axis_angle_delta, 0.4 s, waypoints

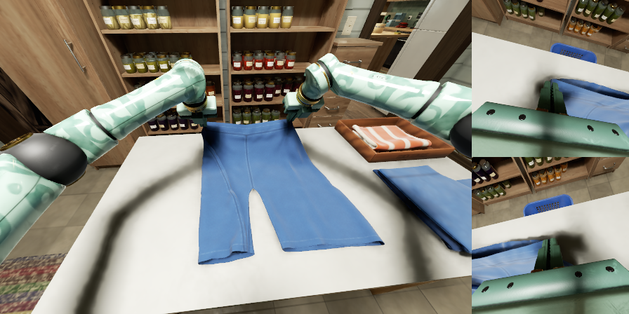R 713 -266 141, 53 0 -85, -1 -100 0, 3. L 709 60 141, 53 -1 -85, 0 -100 1, 3. Base. Head -6 43. Camera 203 -8 436, 73 -7 -68, -10 -100 0

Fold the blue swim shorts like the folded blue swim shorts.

right position: 0.2 0.0 -4.8; rotation: -0.24 0.89 -0.40 1.1; gripper: 0.1
left position: 0.6 0.0 -4.9; rotation: -0.17 0.87 -0.46 1.3; gripper: 0.0
base: 0.0 0.0 0.0
head: 0.0 -0.1
